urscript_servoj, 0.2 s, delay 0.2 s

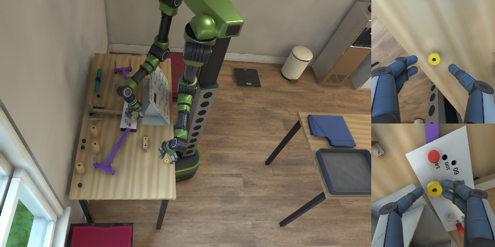R joints -37 2 76 36 -91 69, 333 44 869, 3 -2 -100, 81 -58 3, 36, tips 0 -27 145, 12 26 147, -12 25 146. L joints 68 -21 95 31 -96 55, 198 382 855, -4 4 -100, 59 -81 -6, 58, tips 0 38 145, 12 -37 147, -12 -37 147. Torso joints 831. Base. Camera 579 1161 2446, -29 -51 -81, -94 31 15
servoj([-0.6414, 0.0369, 1.3328, 0.6312, -1.5966, 1.2014]) # right
rq_move(183) # right
set_thumb([0.000, -0.027, 0.145]) # right
set_index([0.012, 0.026, 0.147]) # right
set_middle([-0.012, 0.025, 0.146]) # right
servoj([1.1896, -0.3579, 1.6606, 0.5346, -1.6678, 0.9658]) # left
rq_move(138) # left
set_thumb([0.000, 0.038, 0.145]) # left
set_index([0.012, -0.037, 0.147]) # left
set_middle([-0.012, -0.037, 0.147]) # left
set_torso([0.831])
set_base([0.000, 0.000, 0.0000])

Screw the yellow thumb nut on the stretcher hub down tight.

servoj([-0.7450, 0.1678, 1.1712, 0.2334, -1.9715, 0.3772]) # right
set_middle([-0.012, 0.026, 0.147]) # right
rq_move(137) # left
set_thumb([0.000, 0.039, 0.145]) # left
set_base([0.000, 0.000, -0.0002])
